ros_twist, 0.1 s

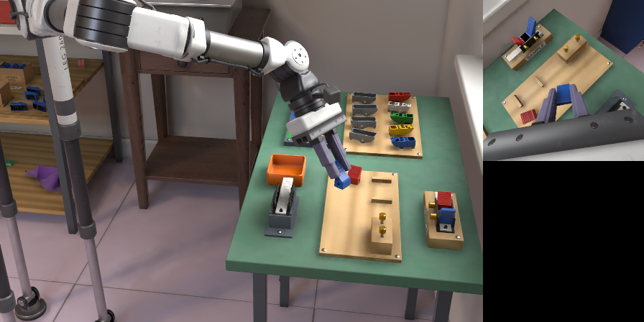R 868 38 95, 56 -18 -81, -29 -96 1, 24. Base. Camera 1204 -1057 760, -38 78 -50, 90 43 -2

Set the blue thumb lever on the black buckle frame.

twist: {linear: {x: -0.019, y: -0.031, z: 0.010}, angular: {x: -0.04, y: 0.00, z: 0.75}}
gripper: {position: 0.000}
cmd_vel: {linear: {x: 0.000, y: 0.000}, angular: {z: 0.00}}
